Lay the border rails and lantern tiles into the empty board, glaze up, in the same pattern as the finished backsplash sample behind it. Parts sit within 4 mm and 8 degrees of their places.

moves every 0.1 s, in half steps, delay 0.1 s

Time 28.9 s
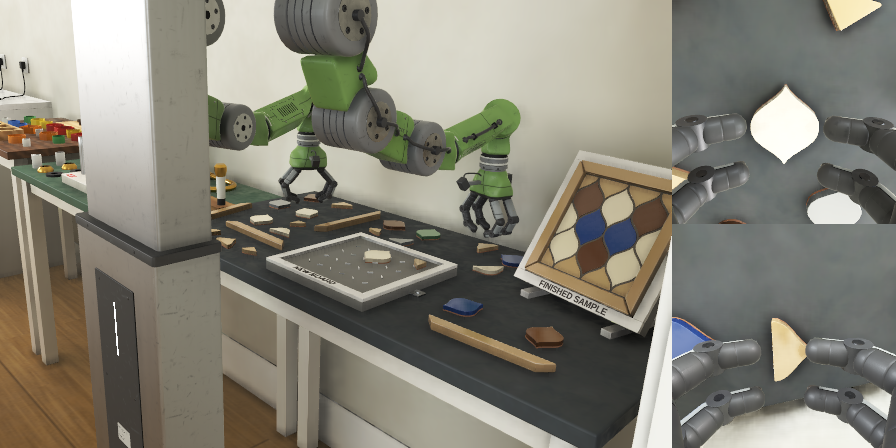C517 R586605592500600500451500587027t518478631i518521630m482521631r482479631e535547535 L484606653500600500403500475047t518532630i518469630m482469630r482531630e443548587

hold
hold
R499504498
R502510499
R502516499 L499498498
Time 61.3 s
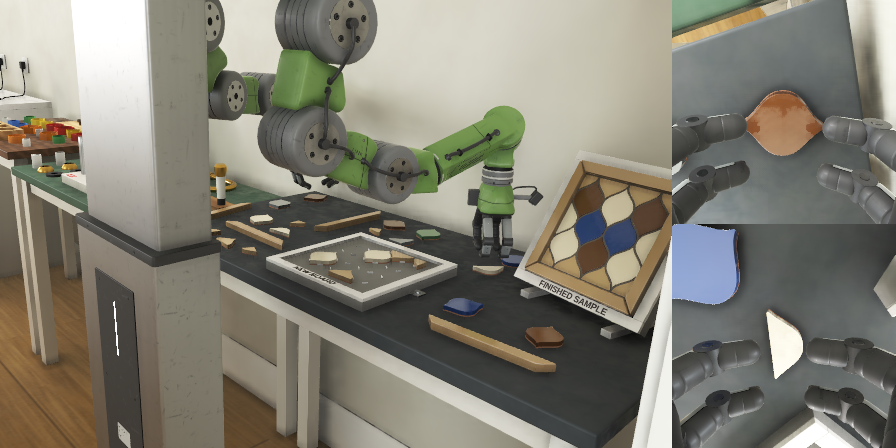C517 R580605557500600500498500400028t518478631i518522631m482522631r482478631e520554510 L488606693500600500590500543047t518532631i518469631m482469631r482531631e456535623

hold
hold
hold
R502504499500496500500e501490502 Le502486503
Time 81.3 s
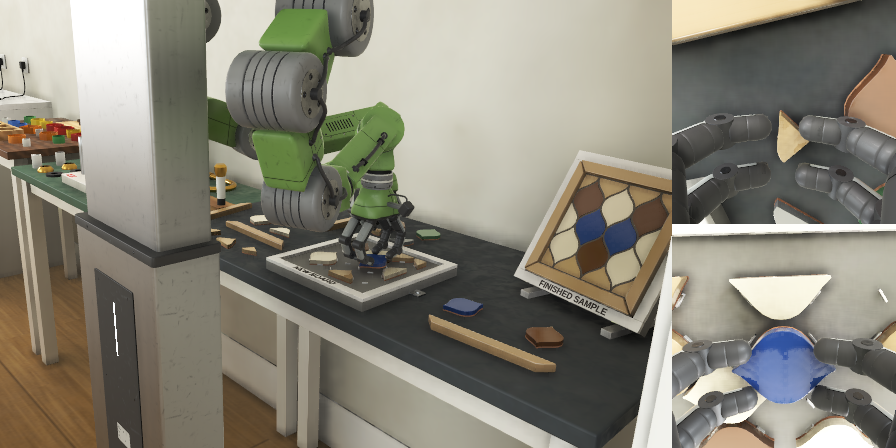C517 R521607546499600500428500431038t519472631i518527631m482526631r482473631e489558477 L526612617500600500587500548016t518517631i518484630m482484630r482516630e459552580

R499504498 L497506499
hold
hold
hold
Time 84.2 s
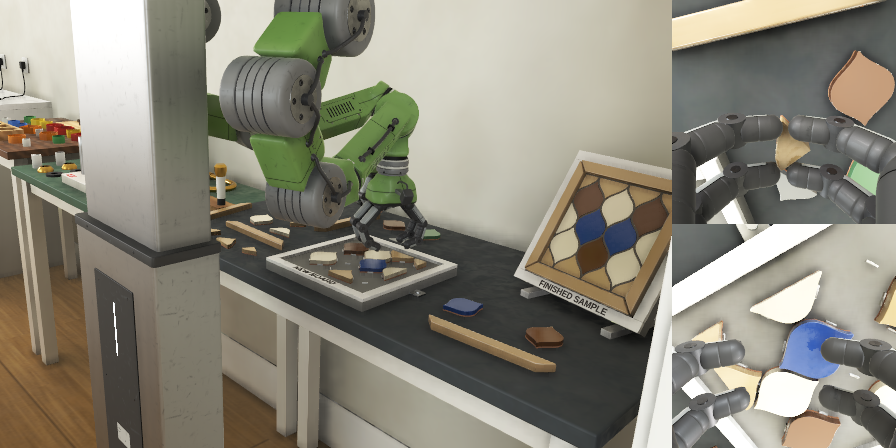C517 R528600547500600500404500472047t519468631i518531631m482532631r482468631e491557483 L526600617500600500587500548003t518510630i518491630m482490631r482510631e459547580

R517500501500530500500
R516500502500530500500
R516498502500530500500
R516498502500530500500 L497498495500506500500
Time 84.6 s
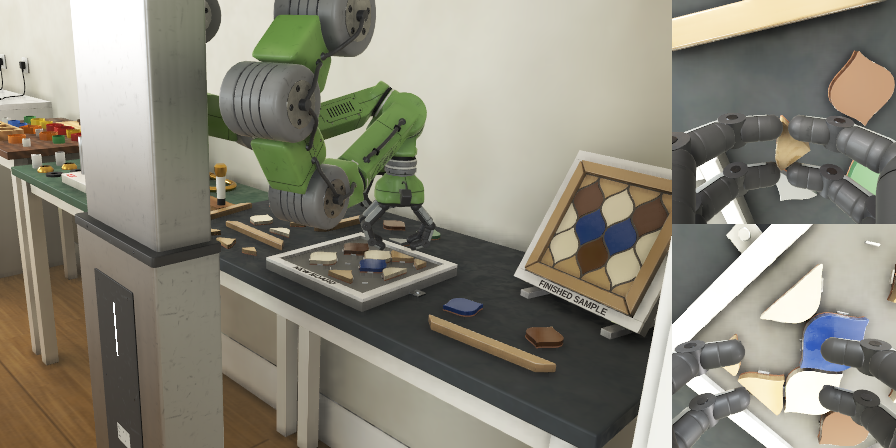C517 R532600548500600500400500495047t519468631i518531631m482532631r482468631e492558485 L526600617500600500587500548003t518510630i518491630m482490631r482510631e459547580

R517500501500530500500 L492498488500514500500
R516500499500530500500 L486498475500524500500
R516498499499530498500 L479498461500534500500
R517498501499530498500 L474500450500538500500
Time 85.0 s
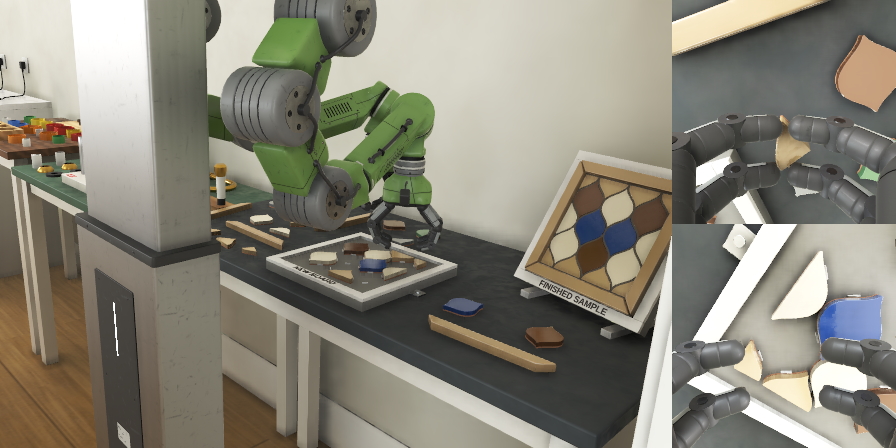C517 R536600548499600500401499517047t519468631i518531631m482532631r482468631e493559488 L524599614500600500593500537003t518510630i518491630m482490631r482510631e457547579

R518498502500530500500 L473500441500540500500
R520500501500530500500 L474500438498540501500i500506497m500509494r500491494
R522500500502530499500 L474500438498540501500
R523498502502530499500 L476500437500540500500
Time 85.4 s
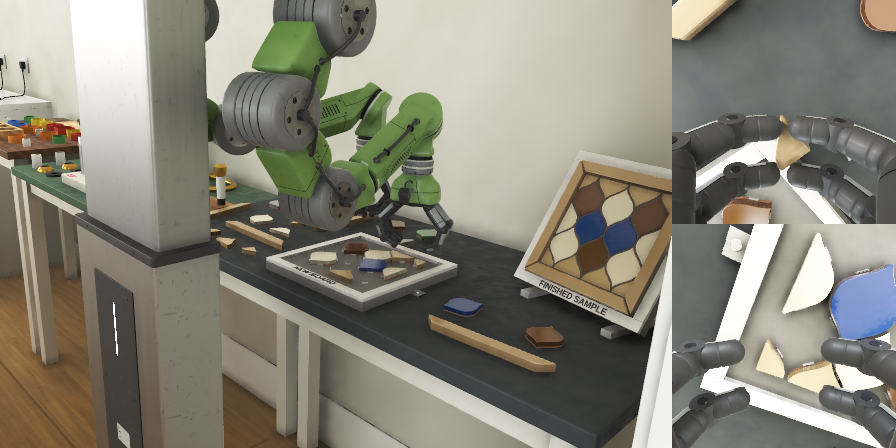C517 R540600548500600500408500538047t519468631i518531631m482532631r482468631e495560490 L519599602500600500600500509003t518510630i518491630m482490631r482510631e450547573

R524498504500530500500 L477500436500538500500e467508479
R527498504500530500500 L480498437498538501500e472512483
R531498504500530500500e514488515 L481500438498540501500e476516485
R537498505499528498500e515480516 L483498437498540501500e487512492
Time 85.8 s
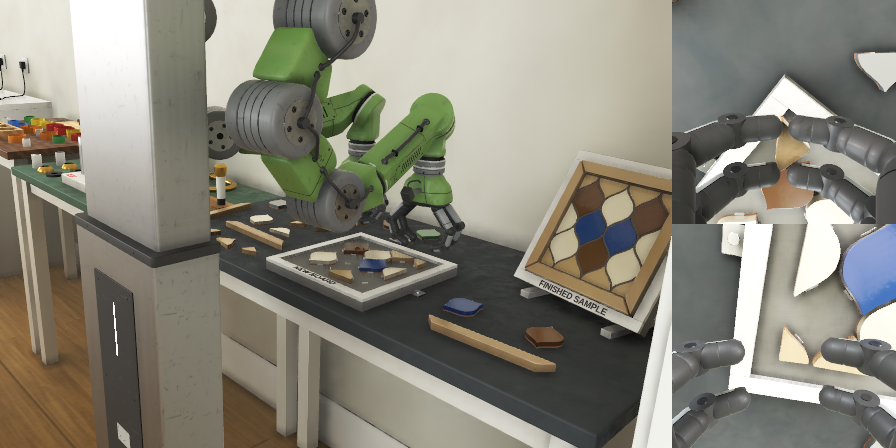C517 R546600549500600501418499558047t519468631i518531631m482532631r482468631e498562494 L515600589500600501598500480003t518510630i518491630m482490631r482510631e442549568

R542498506499530498500e520486520 L484500436498538501500
R549500492502524499500 L486502435500538500500
R559498466 L489498436499540498500
R560498446 L489498436498540501500
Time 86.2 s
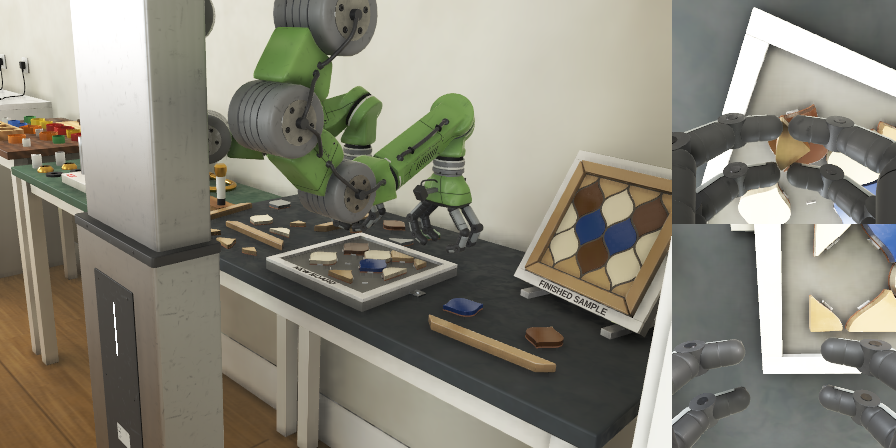C517 R556600549500600500430500572047t519468631i518531631m482532631r482468631e502559498 L512600575500600501588500453003t518510630i518491630m482490631r482510631e437551565

R559498437499500498500 L491500434498540501500
R558498436 L493500435500538500500
R558498436 L496498436499538498500
R554500433 L496498436498540501500
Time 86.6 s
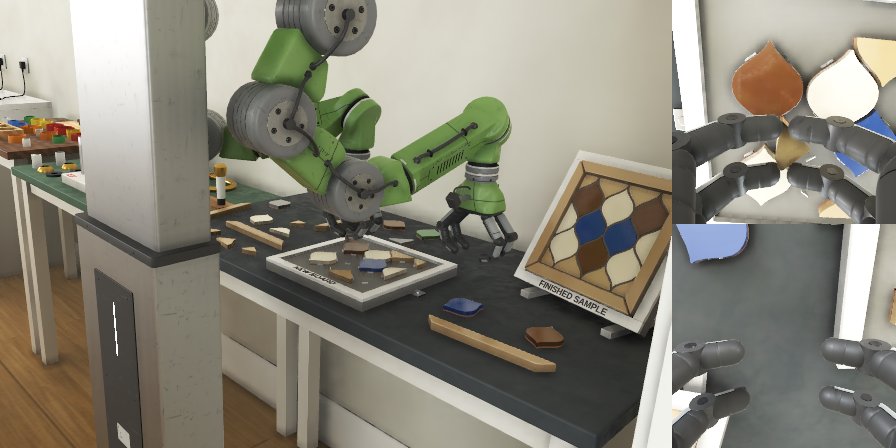C517 R569600536500600501430499572047t519468631i518531631m482532631r482468631e505558497 L511600562500600501571501430003t518510630i518491630m482490631r482510631e435550564

R550500431 L498500435498540501500
R544498428 L501500435500540500500
R538498423 L502498434499538498500
R531498420 L502498434497538499500
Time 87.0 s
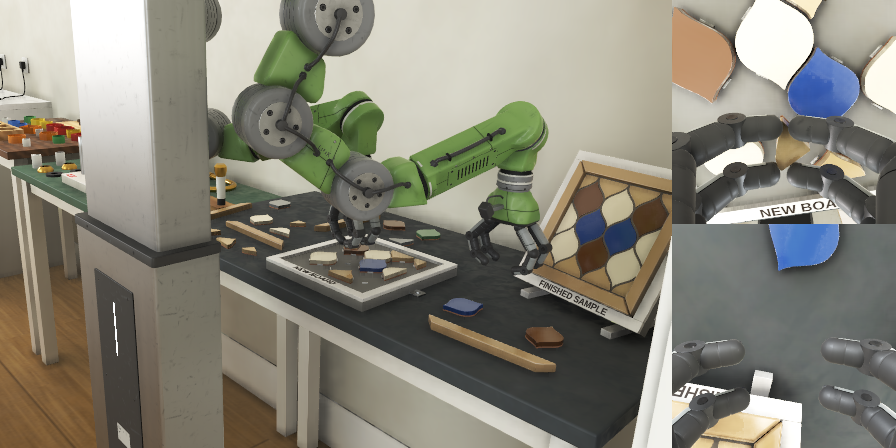C517 R580600521500600501430499572047t519468631i518531631m482532631r482468631e509557497 L511600548500600501547501412003t518510630i518491630m482490631r482510631e436549563

R523498418 L503500436498538501500
R517498417 L505500435500540500500
R513498415 L508498432499540498500
R513498415 L508502440497538499500
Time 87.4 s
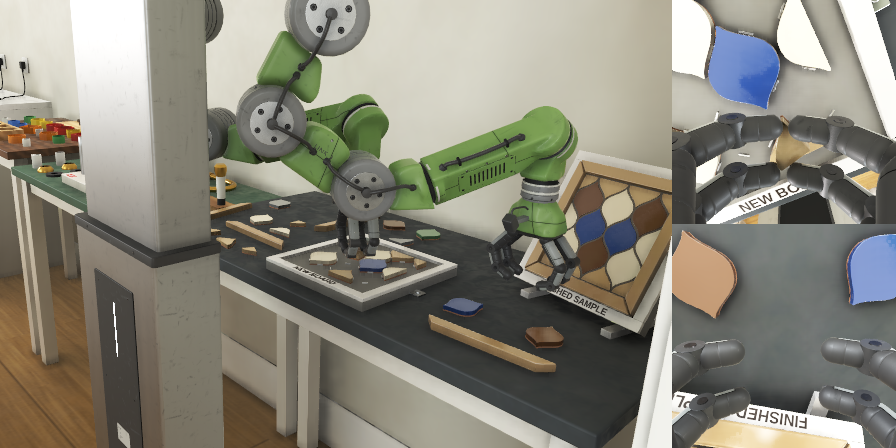C517 R585600504500600501430499572047t519468631i518531631m482532631r482468631e511556494 L513600534500600501520501402003t518510630i518491630m482490631r482510631e440549560

R512498413 L508508450497536499500
R511498414 L506510465500528500500
R512498416 L501508480499518498500
R515498416 L497504492499510498500
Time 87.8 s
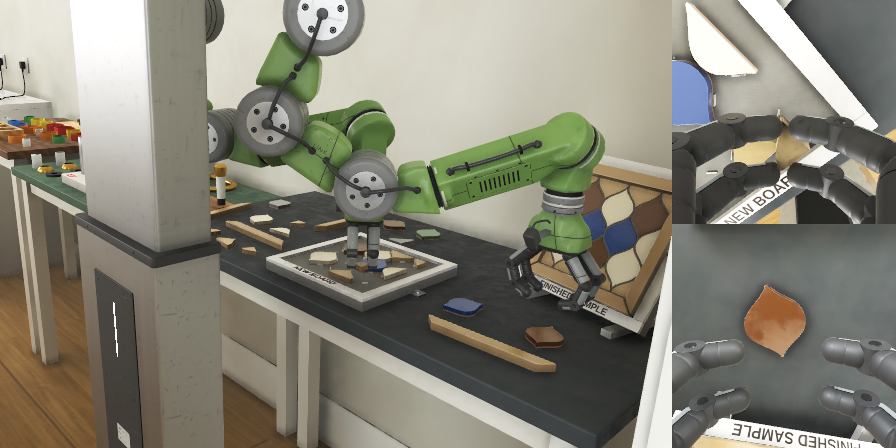C517 R588600485500600501430499572047t519468631i518531631m482532631r482468631e513555491 L515601524500600501497501400003t518510630i518491630m482490631r482510631e445548556

R517498417
R518498426 L498498501
R517498439
R512498456
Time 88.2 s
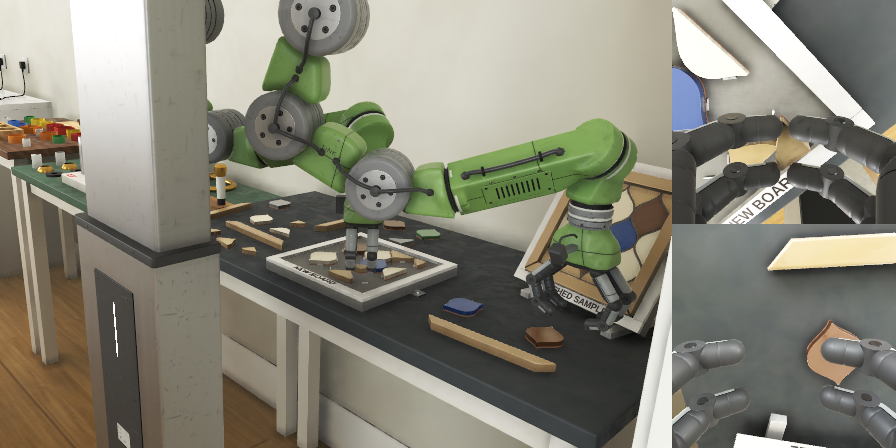C517 R592600469500600501430499572047t519468631i518531631m482532631r482468631e518553486 L514602524500600500494500400003t518510630i518491630m482490631r482510631e445549556

R506498477
R502498492
hold
R497498499
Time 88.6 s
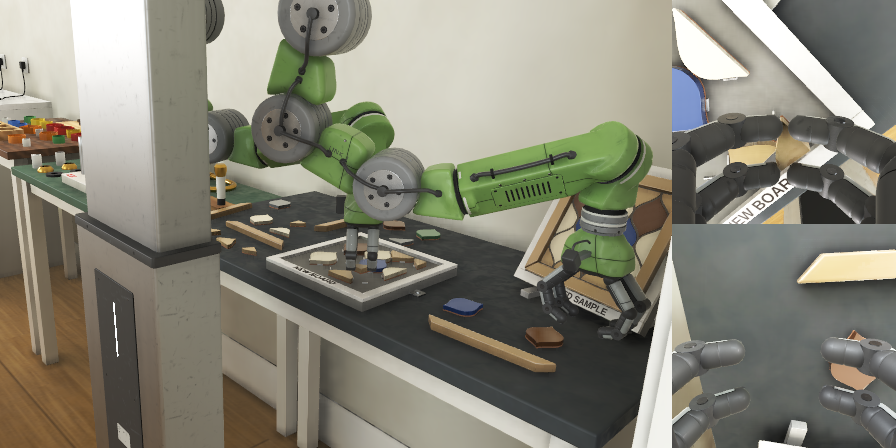C517 R594600464500600500430500572047t519468631i518531631m482532631r482468631e521553484 L515602524500600500494500400003t518510630i518491630m482490631r482510631e445549556

Lt500496498i500506498r500490493
hold
L500502500
L501506502
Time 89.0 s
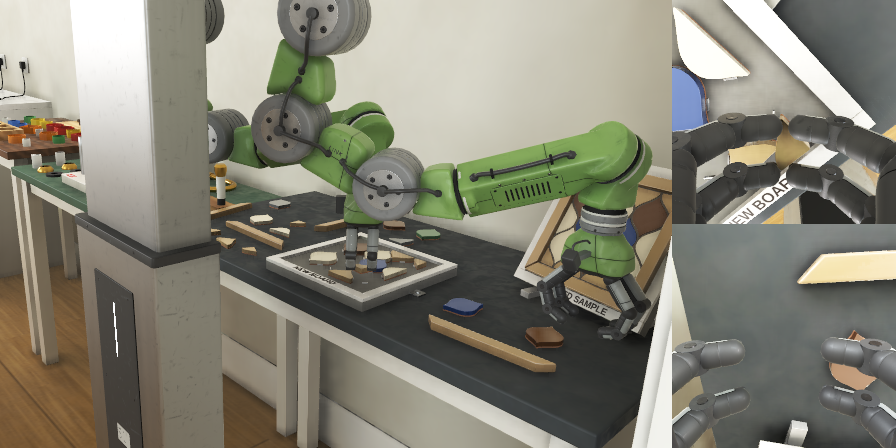C517 R594600464500600500430500572047t519468631i518531631m482532631r482468631e521553484 L515602524500600500494500400003t519510631i518491631m482490631r482509629e445549556

L501510502
L503516501
L501520502r500492495
L498520501
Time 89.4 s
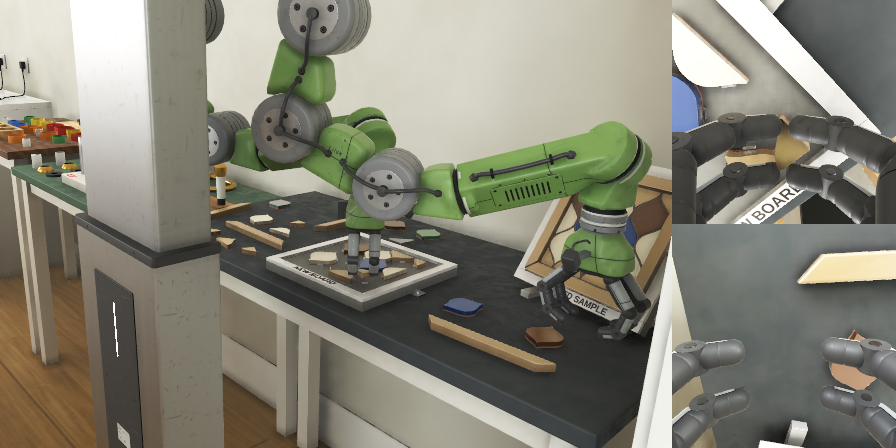C517 R594600464500600500430500572047t519468631i518531631m482532631r482468631e521553484 L516605524500600500494500400003t519510631i518491631m482490631r482509629e446550556

L498518501
L497514499
L497506499
L497502499
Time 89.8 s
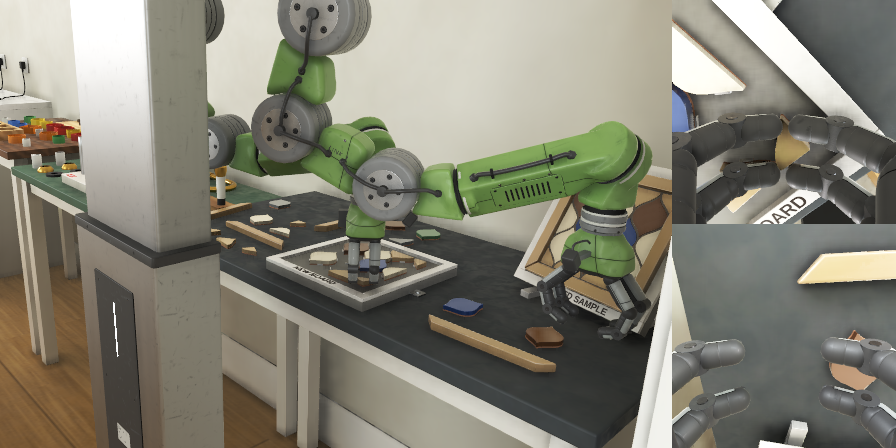C517 R594600464500600500430500572047t519468631i518531631m482532631r482468631e521553484 L516608524500600500494500400003t519510631i518491631m482490631r482509629e445551556

Li500507496r500492496
hold
hold
hold
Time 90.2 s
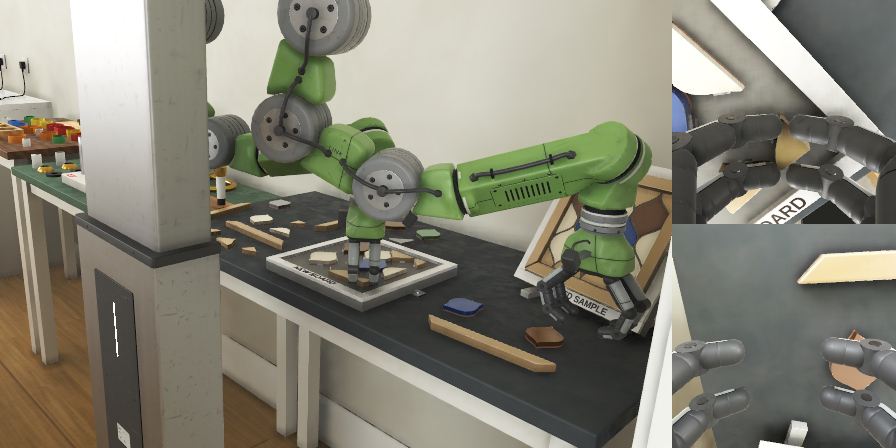C517 R594600464500600500430500572047t519468631i518531631m482532631r482468631e521553484 L516608524500600500494500400003t519510631i518491631m482490630r482509630e445551556

hold
L497500502
hold
hold
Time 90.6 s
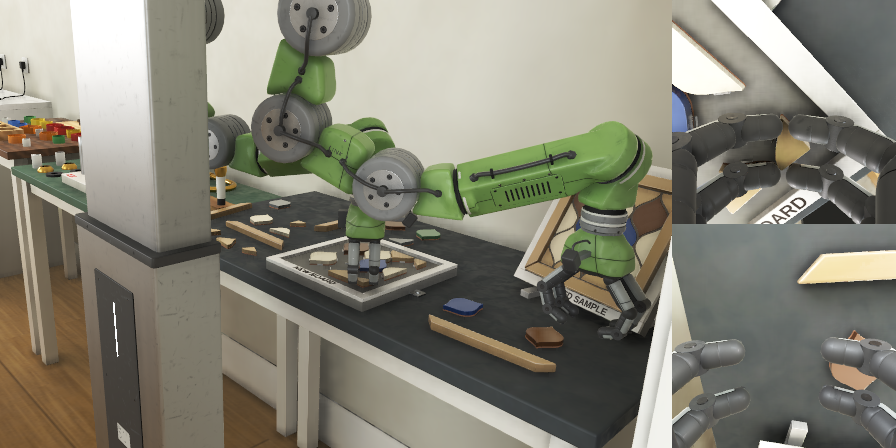C517 R594600464500600500430500572047t519468631i518531631m482532631r482468631e521553484 L516608524500600500494500400003t519510631i518491631m482490630r482510630e445551556

hold
Lt500498498i500504497m500505497r500496498
R497496499 L497498499t500499500i500501500m500501500r500499500
Lt500501500i500499500m500499500r500501500
R498496504 L497496499t500502500i500498500m500498500r500502500
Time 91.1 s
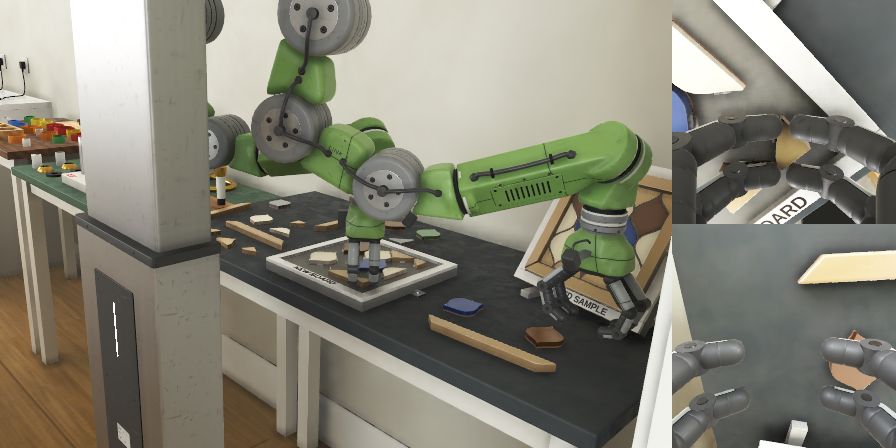C517 R594600464500600500430500572047t519468631i518531631m482532631r482468631e521553484 L516608524500600500494500400003t519510631i518491631m482490631r482510630e445551556

R497498517 L497488499t500503500i500497500m500497500r500503500
R497500535 L497476502t500506500i500493500m500494500r500506500
R496500560 L492462513500494500500t500510500i500488500m500489500r500511501
R494498583 L481454526500486500500t500510500i500488500m500489500r500511501
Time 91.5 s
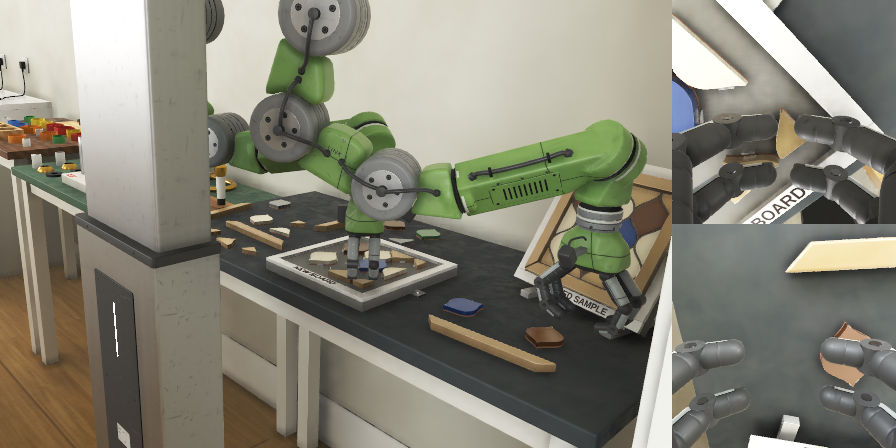C517 R594600469500600500430500572047t519468631i518531631m482532631r482468631e521553485 L515605524501600500495500400012t519515631i518487631m482486630r482514630e445550556

R487498597 L468468550500478500500e465500520
R481498603e478500524 L455488570500474500500e451516527
R475498605e477498523 L445498584501472502500
R471496602e477502520 L439500593501472502500
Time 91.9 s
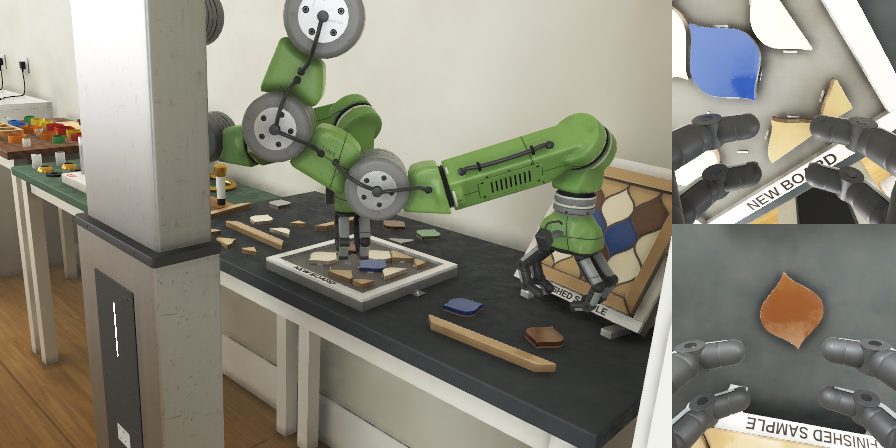C517 R592600489500600500430500572047t519468631i518531631m482532631r482468631e517554491 L508600536501600500511499401031t519524631i518476631m482477631r482523631e438551560

R466500598e478506517 L437502597501472502500e425508520
R462500599 L438500598501472502500e427506512
R459498598e487502509 L439500597501470502500e431506500
R458498597 L439500597503470501500
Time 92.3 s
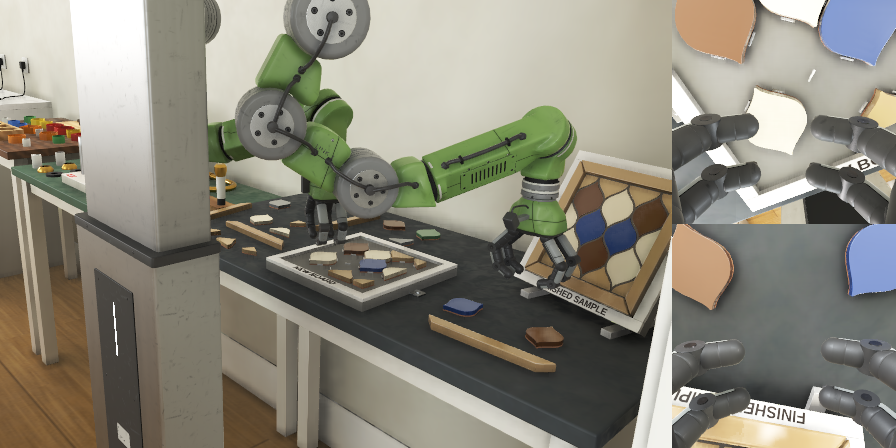C517 R585600510500600499430501572047t519468631i518531631m482532631r482468631e512555495 L496599556501600499531499405031t519524631i518476631m482477631r482523631e422552565

R454500594 L437502597503472501500
R453498593 L437502597501472502500
R450498592 L437502597501472502500
R450498592 L442500593503472501500
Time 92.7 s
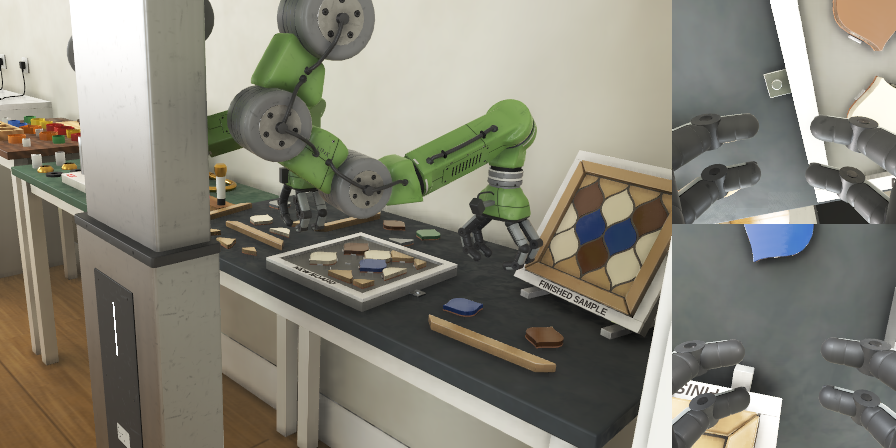C517 R575600531501600499430501572047t519468631i518531631m482532631r482468631e509556497 L483599576501600499550498413031t519524631i518476631m482477631r482523631e410551560

R449500593 L450500581504474502500
R449500593 L459502565502476503500
R449498593 L472502542501482502500
R450498592 L485502522503488501500
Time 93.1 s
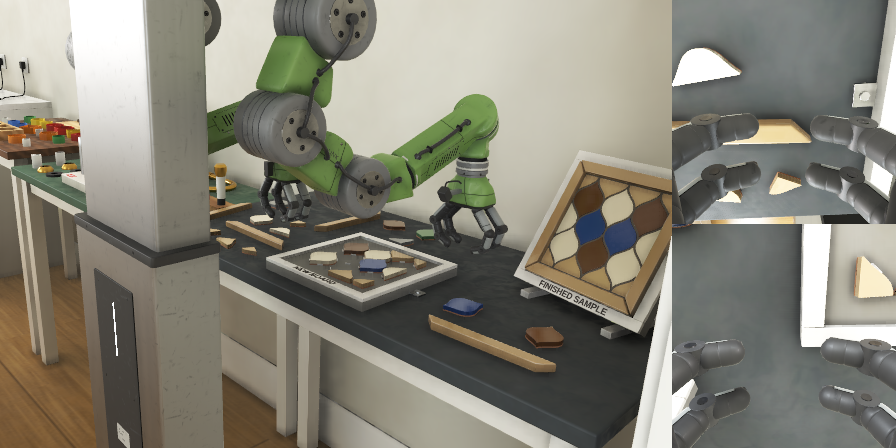C517 R565600550501600499430501572047t519468631i518531631m482532631r482468631e508558502 L473600592500600499565499424031t519524631i518476631m482477631r482523631e409551552

R450498592 L494500509
R452498594
R452498594
R454500594
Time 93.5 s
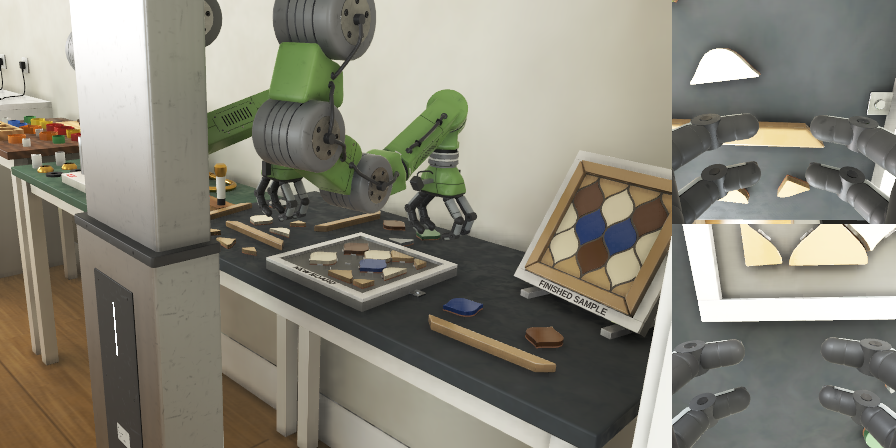C517 R554599570501600499430501572047t519468631i518531631m482532631r482468631e510558510 L472600594500600500567500426031t519524631i518476631m482477631r482523631e410551551

R457500595
R460498596
R464496598
R469496599
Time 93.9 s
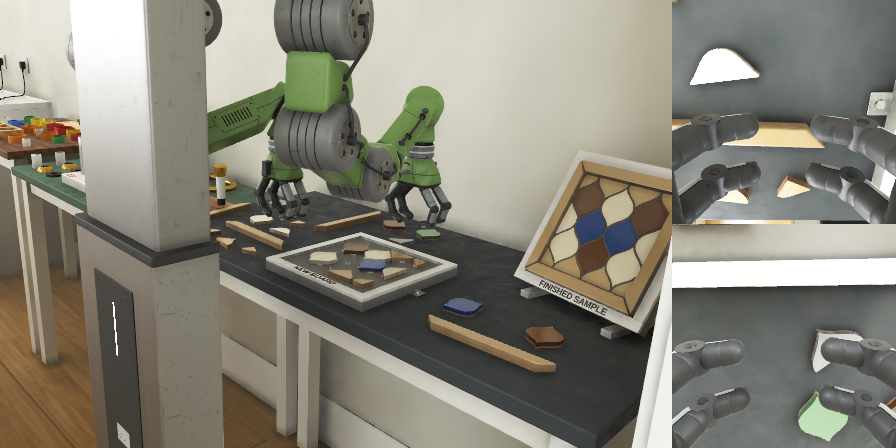C517 R545600591501600499430501572047t519468631i518531631m482532631r482468631e512557523 L472600594500600500567500426031t519524631i518476631m482477631r482523631e410551551

R474498599
R478500601
R483510605
R489520603
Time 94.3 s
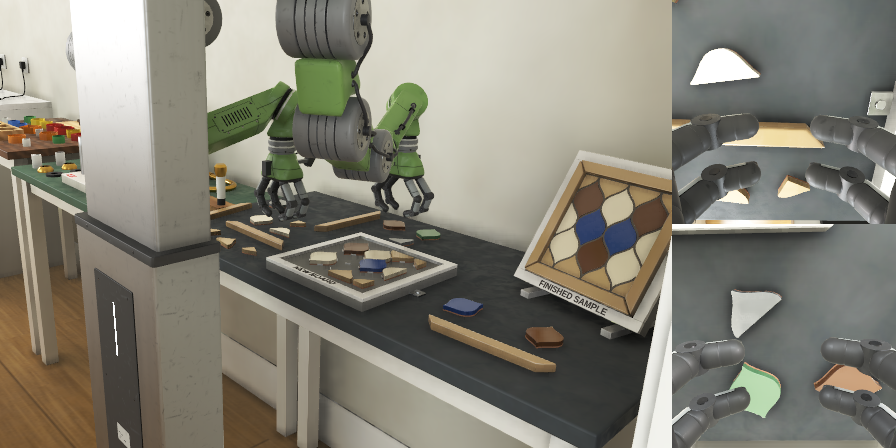C517 R539600612500600499430501572047t519468631i518531631m482532631r482468631e513552539 L472600594500600500567500426031t519524631i518476631m482477631r482523631e409551551

R495522587
R500518569
R504512543
R503504519
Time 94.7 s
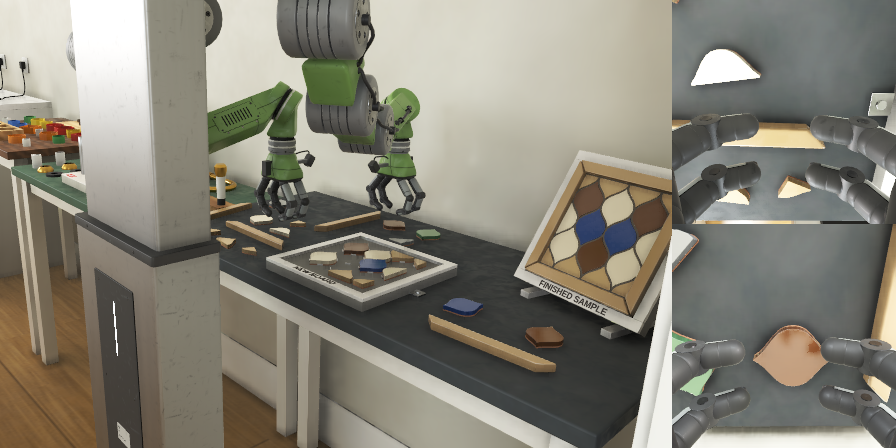C517 R538605630500600498430501572047t519468631i518531631m482532631r482468631e515543555 L472600594500600500567500426031t519524631i518476631m482477631r482523631e409551551

R503500505
R503498501503500501500 L499498496
hold
hold
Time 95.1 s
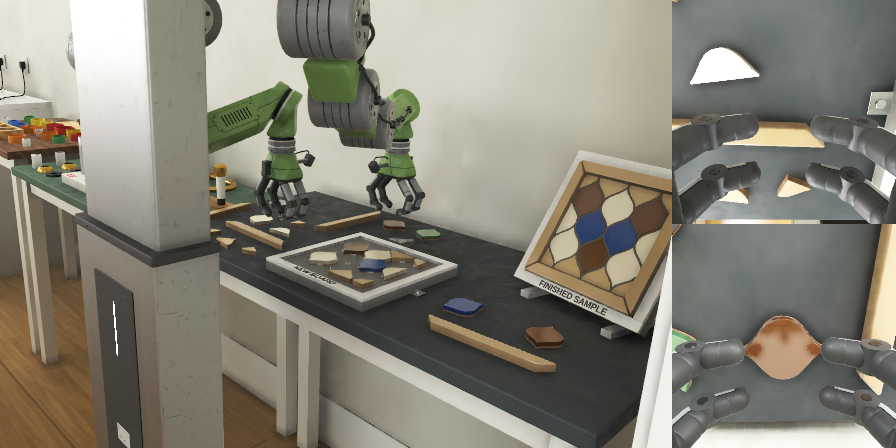C517 R538605632500600500430500572047t519468631i518531631m482532631r482468631e516541558 L472600594500600500567500426031t519524631i518476631m482477631r482523631e409551551

hold
hold
R502498496 L502498496
hold
L501498494
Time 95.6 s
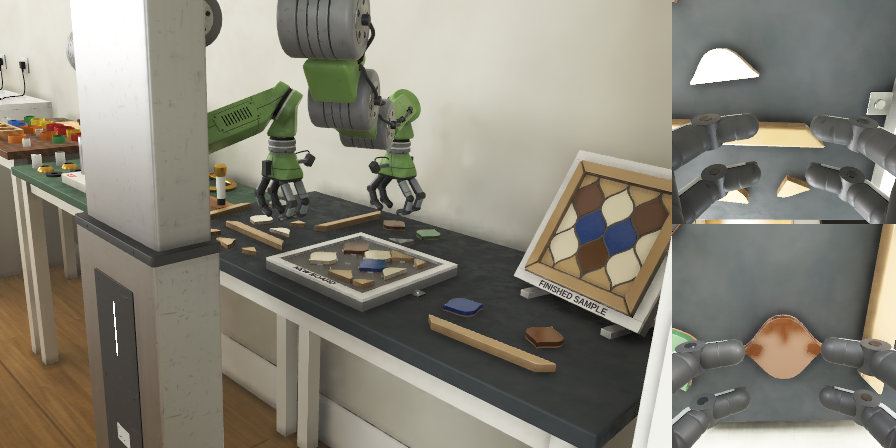C517 R538605632500600500430500572047t519468631i518531631m482532631r482468631e516541558 L472600594500600500567500426031t519524631i518476631m482477631r482523631e409551551

R499500496 Le509530506
hold
R501498497 Le510530505
hold
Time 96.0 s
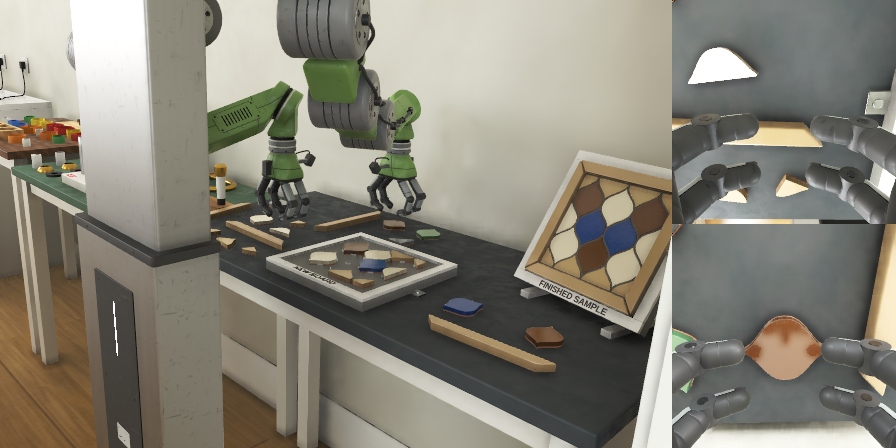C517 R538605631500600500430500572047t519468631i518531631m482532631r482468631e516541557 L473599593500600500567500426031t519524631i518476631m482477631r482523631e409551551

hold
R501504497
R501510497
R501516497
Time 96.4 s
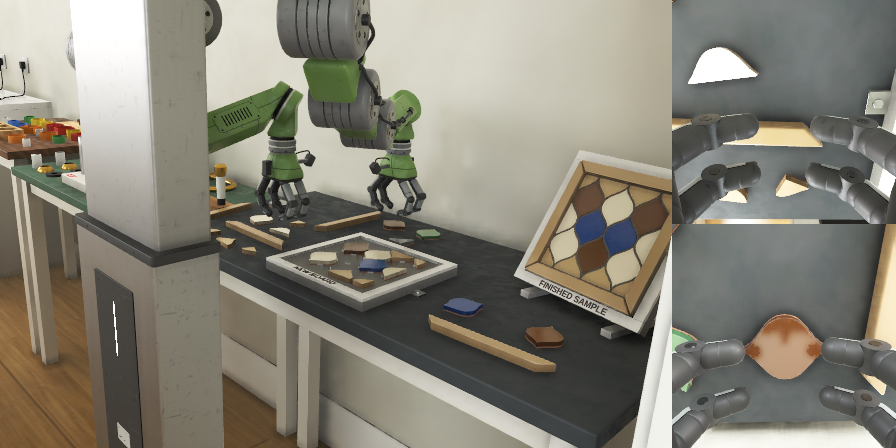C517 R539606631500600500430500572047t519468631i518531631m482532631r482468631e516541558 L473599593500600500567500426031t519524631i518476631m482477631r482523631e409551551

R501520497
R501524497
R499524498
R499518498
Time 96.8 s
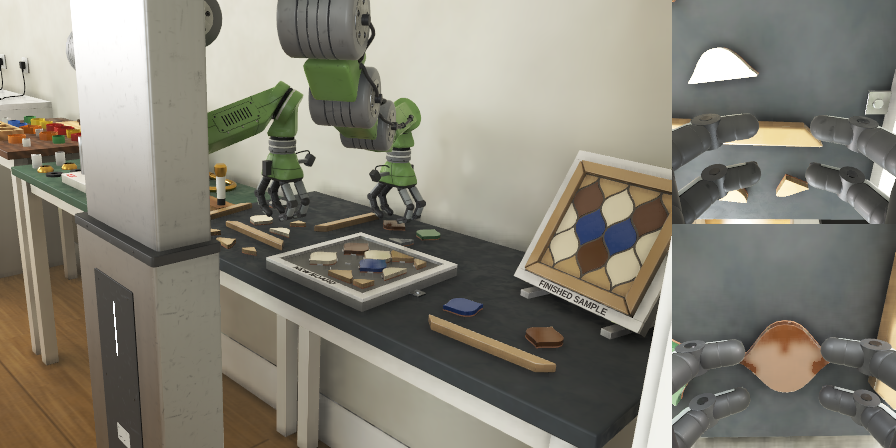C517 R539611631500600500430500572047t519468631i518531631m482532631r482468631e516541558 L473600593500600500567500426031t519524631i518476631m482477631r482523631e409551551

R499512498
R501504497
hold
hold
hold
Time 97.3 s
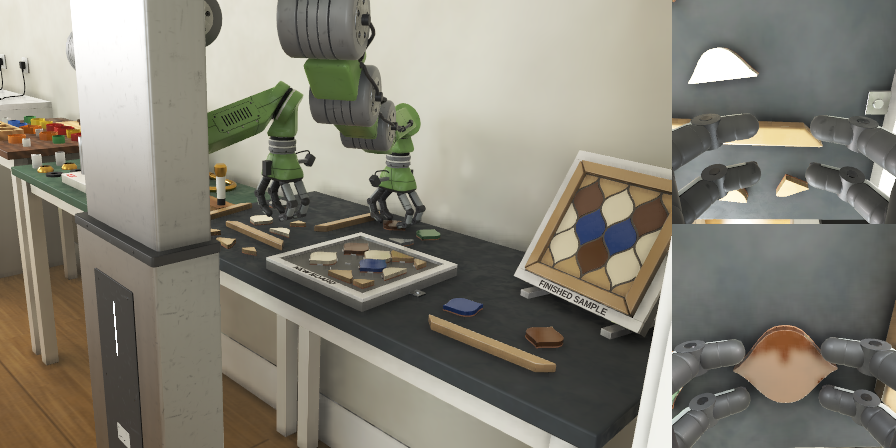C517 R539613632500600500430500572047t519468631i518531631m482532631r482468631e516541558 L473599593500600500567500426031t519524631i518476631m482477631r482523631e409551551

Rt500504500i500495500m500496500r500505500
R499500498
Ri500495500m500495500r500505500
Rt500505500i500495500m500495500r500505500
R499498496i500495500m500495500r500505500
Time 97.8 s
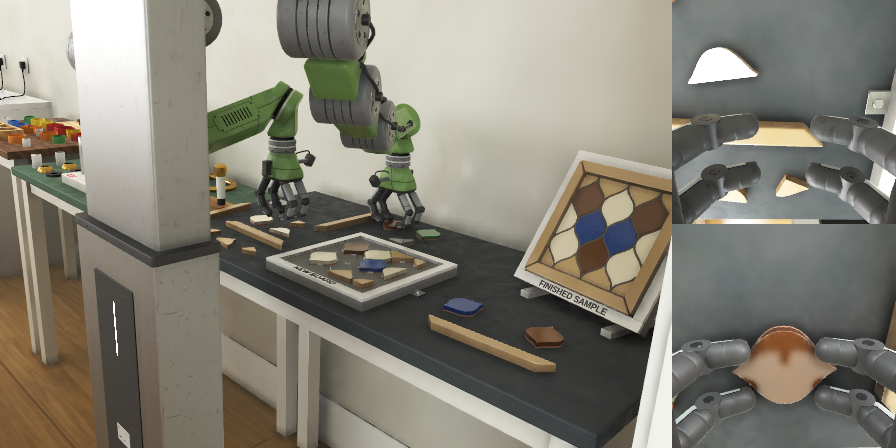C517 R539614632500600500430500572039t519472631i518527631m482528631r482472631e516541558 L473600593500600500567500426031t519524631i518476631m482477631r482523631e409551551

Rt500499500i500499500m500498500r500500499
Rt500501499i500496498m500496498r500503498
Rt500503498i500492497m500492497r500507497
Ri500493497m500494497
hold
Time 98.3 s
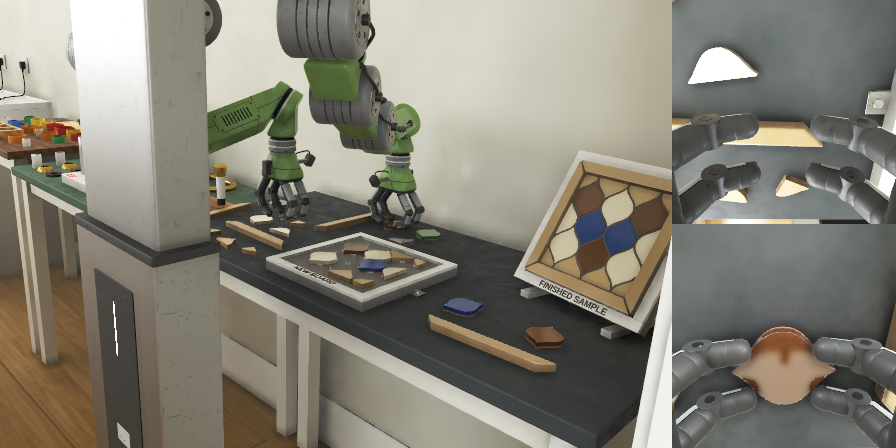C517 R539614631500600500430500572038t519472631i518526631m482526631r482473631e516542558 L473600593500600500567500426031t519524631i518476631m482477631r482523631e409551551

R501492497
R501480497
R497462492500494500500
R493450483500486500500
R489448464500476500500
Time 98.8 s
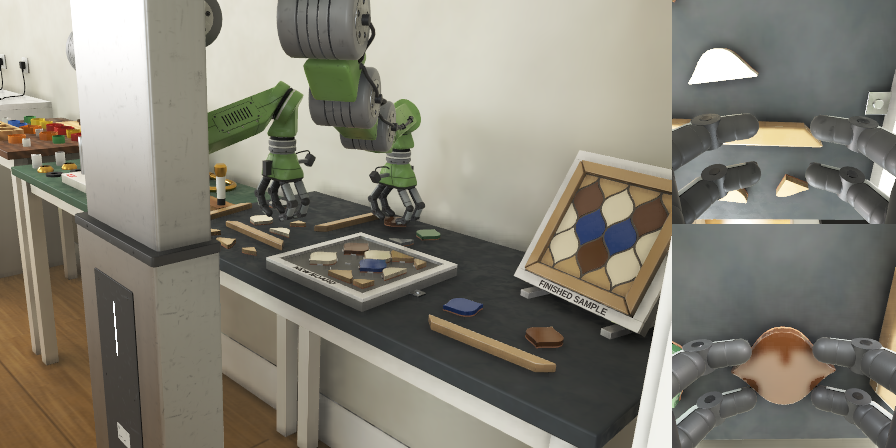C517 R539610631500600500429500571038t519472631i518526631m482526631r482473631e516542557 L473600593500600500567500426031t519524631i518476631m482477631r482523631e409551551

R481456445500466500500t500504498i500492497m500492497r500509497
R474468428500462500500t500505498r500510497
R471480419500460500500i500491496m500491496r500510496
R469490413498460501500 L505500504e512514507
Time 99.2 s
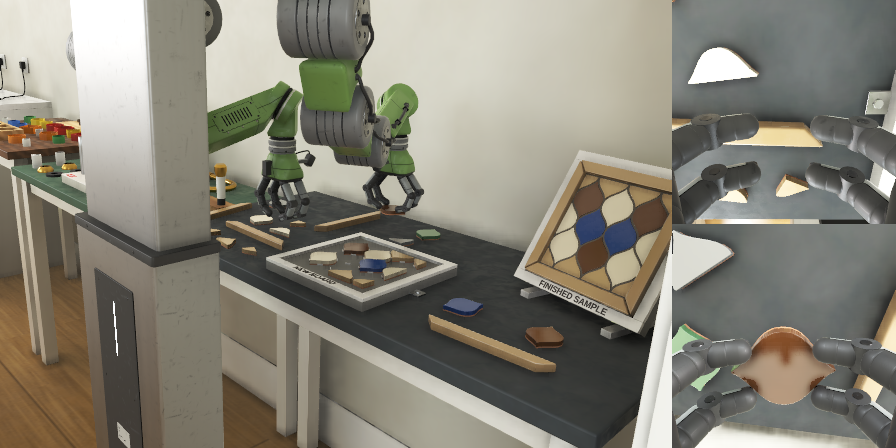C517 R535601621500600501416500554038t519473631i518526631m482526631r482473631e513549547 L473600593500600500567500426031t519524631i518476631m482477631r482523631e409551551

R468496411497460499500 L517500515
R469500413497458499500 L534498533
R470502414497458499500 L550498551
R469502413498460501500 L564498565
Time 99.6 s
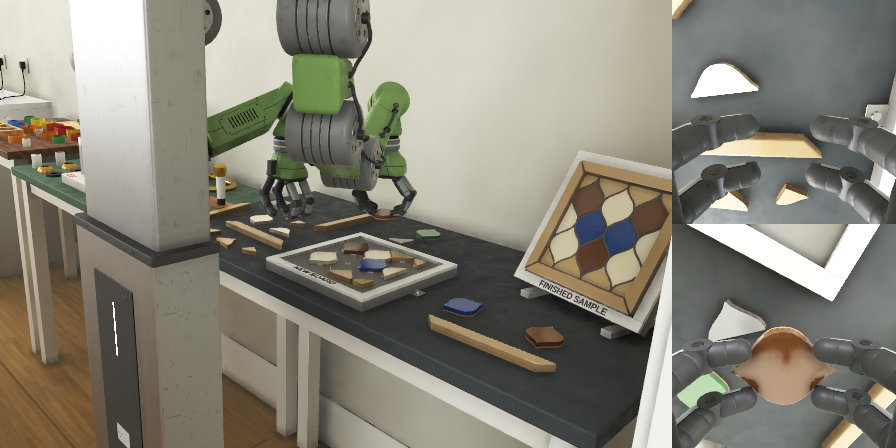C517 R529599603501600501404500527038t519473631i518526631m482526631r482473631e507556531 L476600597500600500567500426031t519524631i518476631m482477631r482523631e414553554

R469500413498460501500 L572498573
R469500413496460501500 L575498575
R467500414497460499500 L576496577
R466502412497460499500 L576504577
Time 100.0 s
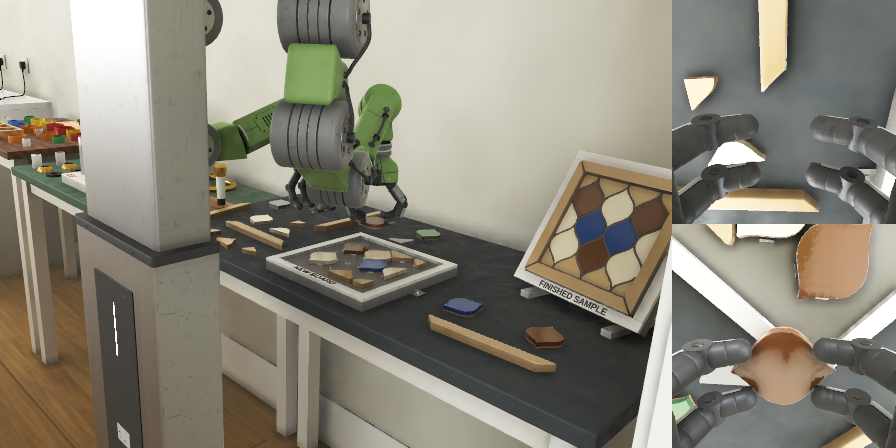C517 R523599586500600501400500498038t519473631i518526631m482526631r482473631e502558514 L491600612499600500567500426031t519524631i518476631m482477631r482523631e431554566

R468502411497458499500 L576514577
R469502413498458501500 L568520570
R469502413498460501500 L557520558
R469502413497460499500 L539516541
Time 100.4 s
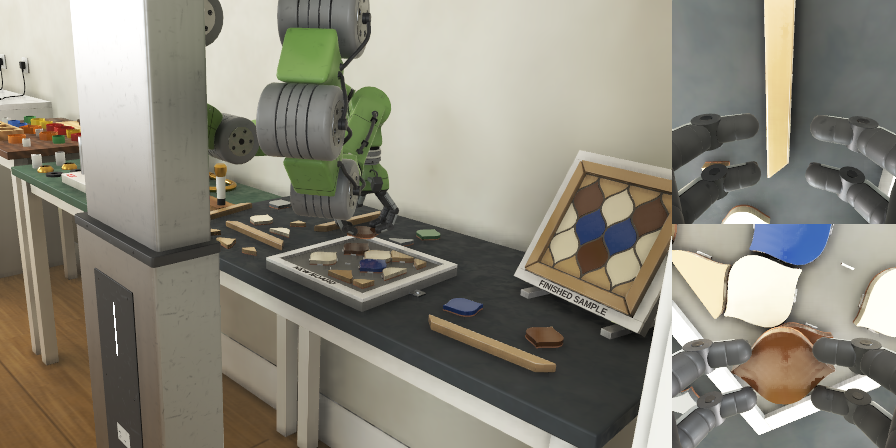C517 R516599568500600501405501469038t519473631i518526631m482526631r482473631e497559496 L506602628499600499567500426031t519524631i518476631m482477631r482523631e448553580

R466500412497460499500 L521510522
R469504420498460501500 L510504508
R475510433498464501500
R481512453498470501500
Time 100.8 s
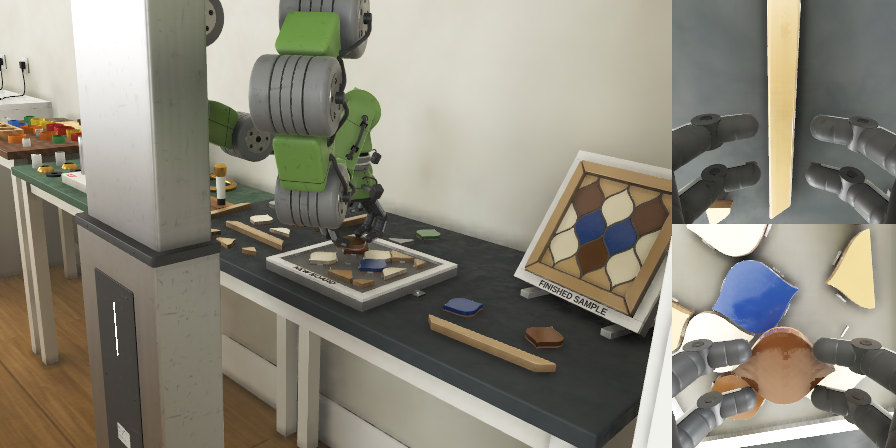C517 R510600550500600501417501444038t519473631i518526631m482526631r482473631e493556477 L512605634500600500567500426031t519524631i518476631m482477631r482523631e454553585

R490510473497480499500
R495506489499490498500
R498502497500496500500t499503498i500494497m500494498r500508497
hold
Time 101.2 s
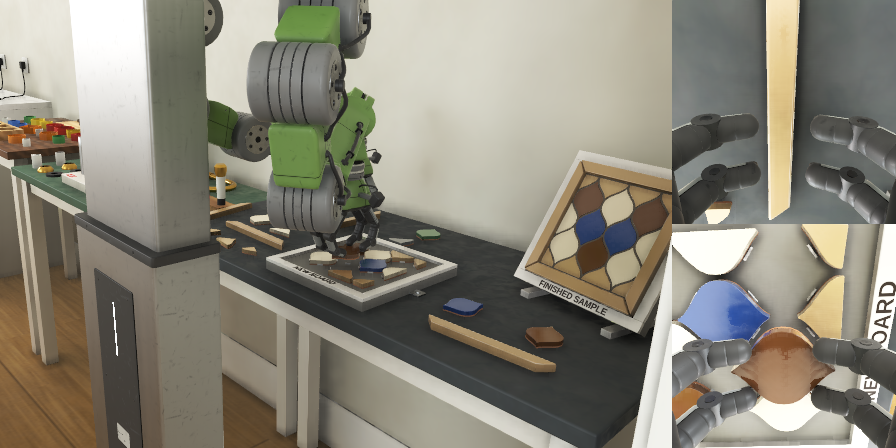C517 R507602544500600500427500431038t519473631i518526631m482526631r482473631e491556470 L512605634500600500567500426031t519524631i518476631m482477631r482523631e454553585

hold
hold
hold
hold
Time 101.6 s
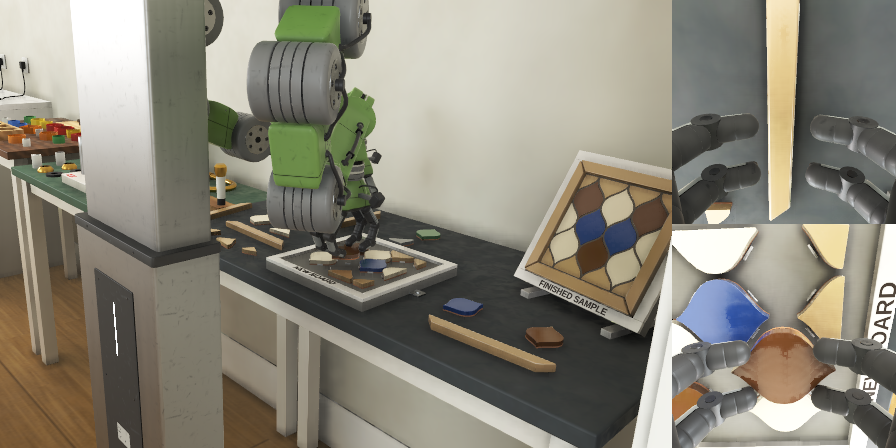C517 R507602544500600500428500431039t518472630i518526631m482526631r482473631e491556470 L512605634500600500567500426031t519524631i518476631m482477631r482523631e454553585

hold
R497500499
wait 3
R499502498 L498504501
R498506501 L498510504
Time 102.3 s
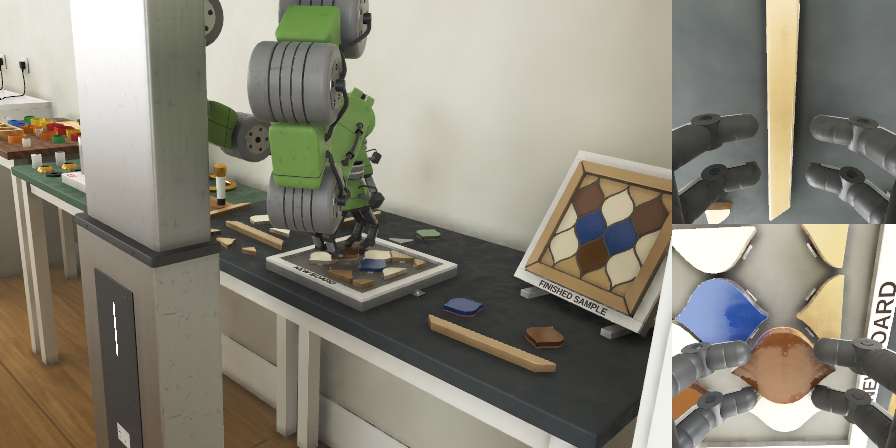C517 R507602544500600500428500431039t518472630i518526631m482526631r482473631e491556470 L512605634500600500567500426031t519524631i518476631m482477631r482523631e454553585

R498514501 L498518504
R498518501 L499522503
R499520498 L500524500
R499518498 L499524498
